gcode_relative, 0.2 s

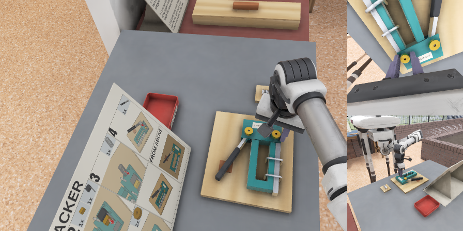R 599 -25 55, 0 0 -100, 99 -15 0, 26. Base. Camera 639 393 741, 28 -49 -83, -94 -33 -13

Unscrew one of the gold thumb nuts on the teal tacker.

G91 G1 X0.0 Y0.0 Z0.0 A0.0 B0.0 C-0.5 S35.3
